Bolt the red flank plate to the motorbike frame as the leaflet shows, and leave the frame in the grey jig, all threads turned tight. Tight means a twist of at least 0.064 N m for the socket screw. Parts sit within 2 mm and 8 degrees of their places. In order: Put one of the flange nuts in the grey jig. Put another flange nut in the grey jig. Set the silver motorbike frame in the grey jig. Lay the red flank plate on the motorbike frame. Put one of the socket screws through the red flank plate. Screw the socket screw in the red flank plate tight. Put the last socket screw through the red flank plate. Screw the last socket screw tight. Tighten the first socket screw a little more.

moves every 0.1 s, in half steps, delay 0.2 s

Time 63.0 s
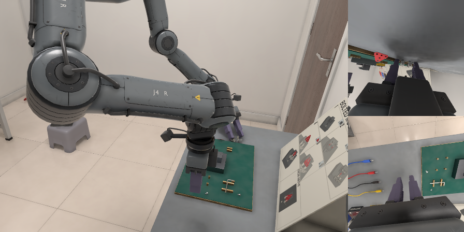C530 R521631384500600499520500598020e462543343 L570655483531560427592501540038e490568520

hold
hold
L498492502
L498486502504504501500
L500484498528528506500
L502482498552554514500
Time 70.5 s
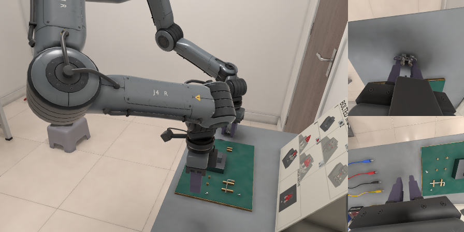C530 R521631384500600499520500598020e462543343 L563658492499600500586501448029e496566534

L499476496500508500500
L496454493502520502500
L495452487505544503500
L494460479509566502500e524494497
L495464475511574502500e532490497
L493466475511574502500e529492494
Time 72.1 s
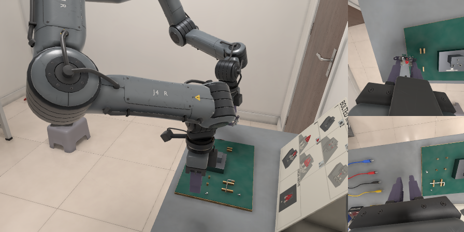C530 R521631384500600499520500598020e462543343 L559629473523597508435521427029e513559539

L493466465500574492500
L493466465498574492500
L492466463496576491500
R501498506499498496536 L492466463496574491500
R513484532492486479500 L491468467494568493500
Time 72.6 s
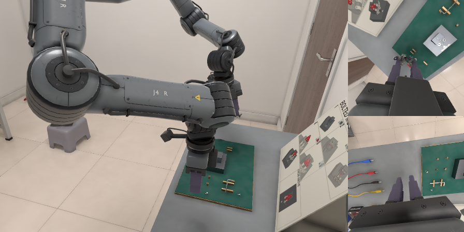C530 R521631384500600500520500598020e462543343 L557621464530595490406528481029e521552546

R522470559481470459500 L490472469493562495500
R520468567481470457500 L491478477495552495500
R512474551487478468500 L494482483495538497500
R513478534492482473500e501470473 L497486484496528499500
R513480532493484475500e513466473 L497488486498524498500
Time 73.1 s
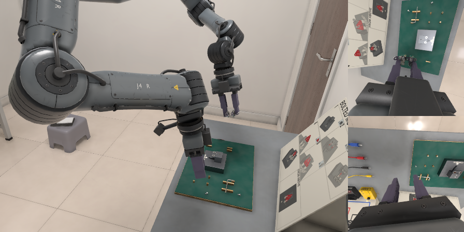C530 R524625396527596491502509600047e457543342 L555614457524592470412534534029e529543553

R511482532493486477500e522470479 L496490489498524498500
R509482535493486477500 L496490489498524498500
R513480532495484476500 L496488489498524498500
R510480531495484476500 L496488489496524499500
R511482532495486476500 L496488489496526501500
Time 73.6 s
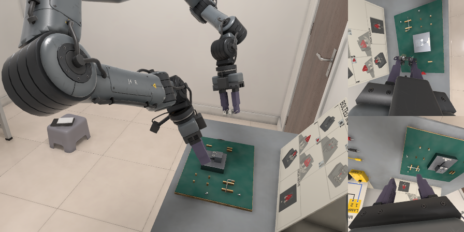C530 R527620405549587490490516598056e462536337 L554610453517591463423536553029e531540554

R511482534495486476500 L496488491498526500500
R513480532495484475500 L496488489498526498500
R512480530495484475500e527532539 L493488487496524499500
R515472552497478464500e491554547 L490482484494536501500e519482492
R519456584497466445500e460570555 L487474476492558502500e531474481
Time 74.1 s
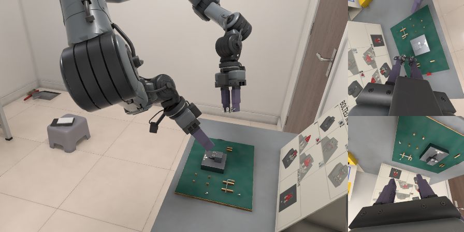C530 R530615414567574496480524595056e477536342 L552607450508590457439539569029e534538554

R523442601496460433500e443568553 L488476480494554499500e528478478
R522436608500458429500e442554545 L494488489496526499500
R512450585502466442500e457534531 L497496496498506500500
R502478540502482471500e480516512 L500500500
Re494504501
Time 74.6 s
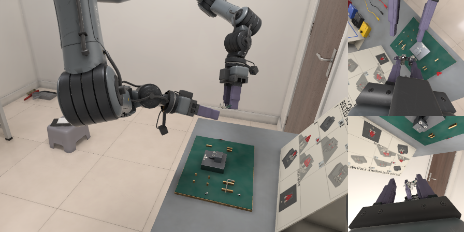C530 R535602438593530522467541585056e468551355 L550602446492587452466543584029e539533550

hold
R500500502
R500500502
hold
R502500500
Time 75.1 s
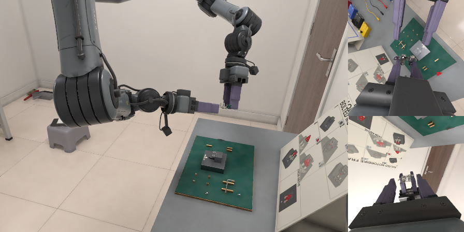C530 R535600441594523527466543584056e466553356 L550602445492587452466543584029e539533550

hold
hold
hold
R511502504500500500484
R520504506498502500500
R524504505
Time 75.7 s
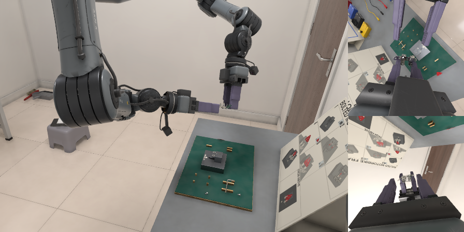C530 R536600441594523527466542584056e466553356 L550602445492587452466543584029e539533550

R520506506498500500500
R517504505498500500500
R513502503
R509504502
R508504500
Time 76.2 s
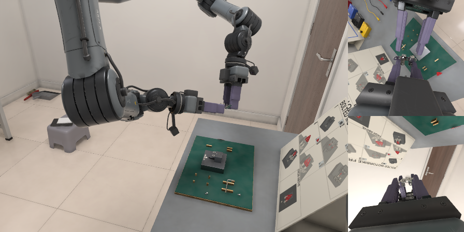C530 R542601443594523526467544583040e468554359 L550602445492587452466543584029e539533550

hold
R502500502
R500500502500500500460
hold
hold
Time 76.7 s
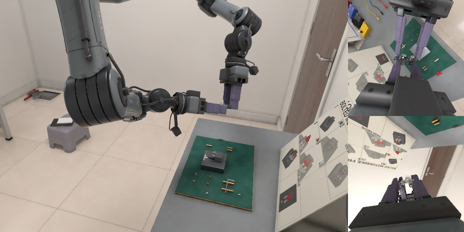C530 R543602443594523525467544583040e469554359 L550602445492587452466543584029e539533550

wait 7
R498500498
hold
L500500500
hold
hold
L500500500500500500514
hold
hold
hold
hold
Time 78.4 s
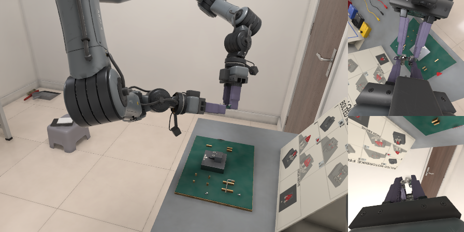C530 R543602443594523525467544583030e469554359 L550602445492587452466543584029e539533550

hold
hold
hold
L501490506
L503474516
L505458524
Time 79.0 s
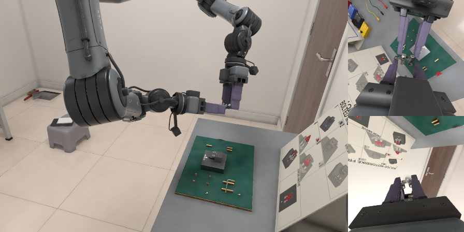C530 R543602443594523525467544583030e469554359 L550602446492587452466543584043e539533550

L506448527
L505458524
L502480512
L498496500
hold
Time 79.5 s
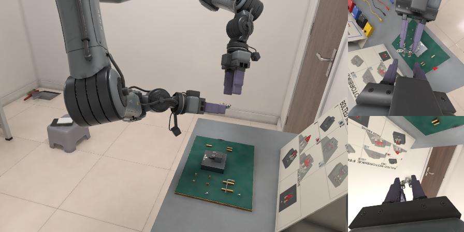C530 R543602443594523525467544583030e469554359 L551591452492587452466543584043e540528556

hold
R497528496499518525500 L504518520508468500500
R493558493498534549500e494524538 L506536540514436499500
R485566499502540559500e498528549 L504542550515426501500
R485564497504540560500e496526552 L506540548513424503500
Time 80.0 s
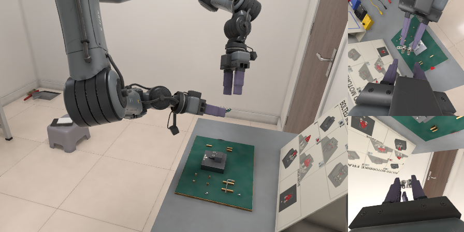C530 R543606442592535517469540586030e468556361 L552594454500589455452539578043e539529557

R485564495506540560500e498524549 L506540548513424505500
R481564496508540560500 L504542550514424507500
R480560500512540557500 L502540549512424508500
R480558502516540556500 L501538547510426510476
R480556502518538556500 L499538545509426512500e507504484
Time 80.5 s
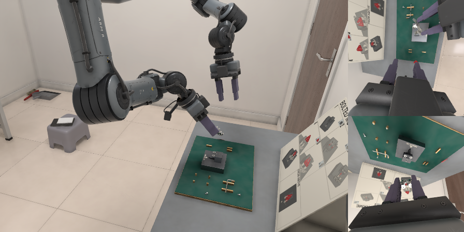C530 R538624441560579491487521597030e467562374 L553605468521595475409528530043e533535560

R480552502519538551500 L498540547507426513500e525480483
R482548504522536547500 L498538547505426513500e534468485
R484544503521532543500 L498538547503426514500e527472490
R488530502514524530500 L497538546501426514500e516480497
R494514501507514515500 L495538544499424516500e503492505
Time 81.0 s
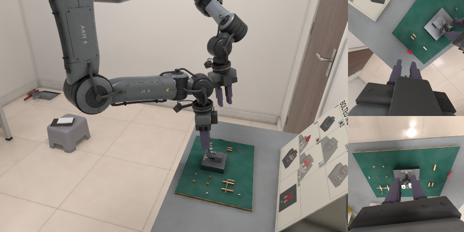C530 R533639442511599495516504599030e451569399 L552616481519598497408517464020e536534556

R498506498503506505500 L495538544497424515500e489506517
R500502500 L492540542495424513500e479514525
L492540542493424514500
R502500500500500500500 L496536540490430512500
L499522525493456506500
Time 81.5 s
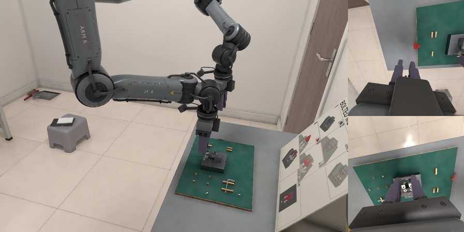C530 R531642443500600500525500597030e451570410 L551627493505600503454505411019e536533558

L500508510498484502500
hold
hold
R500508500499500496500
R500516500499500494500
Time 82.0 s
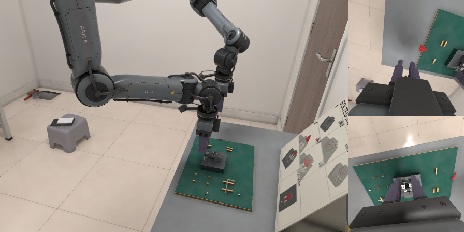C530 R531642443500600500525500597030e451570410 L551631497500600500480500402019e531535563

R504514497499500496500
R512506498
R518502496500500498500
R518500496
R512502498
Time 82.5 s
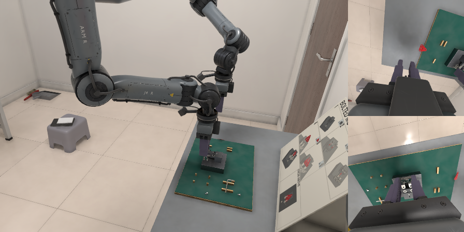C530 R533645442503600499525500597030e451570411 L551631498500600500480500402019e531534563

R508502498
R508500498
R508500498
hold
R502500500
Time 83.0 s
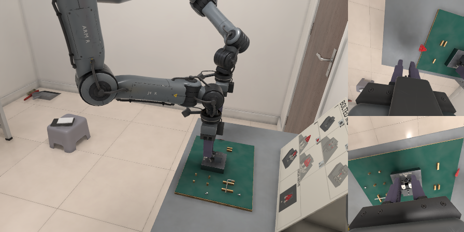C530 R536645442503600499525500597030e453569411 L550631498500600500480500402019e531534563

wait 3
R500500500500500500510
R500500500500500500504
R500500500500500500490
R500500500500500500497
hold
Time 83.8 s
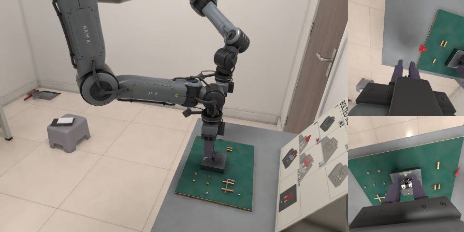C530 R536645442503600499525500597040e454569412 L551631498500600500480500402019e531534563

hold
hold
R502500500
R505500497
R507500496
hold
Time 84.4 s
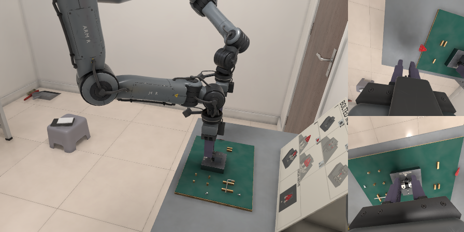C530 R536645442503600499525500597030e454569412 L550631498500600500480500402019e531534563

R504500499
R502500500500500500505
hold
hold
hold
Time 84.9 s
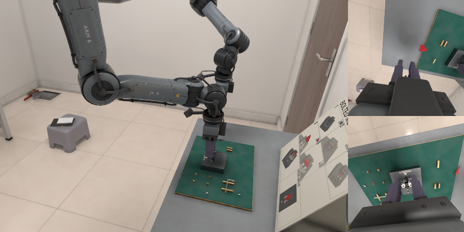C530 R537645441503600499525500597030e454569412 L550631498500600500480500402019e531534563

hold
hold
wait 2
R493484477 L502514491500530500530
R486470450 L505530483500560500500
R474470415500498502500 L505536476500570500500
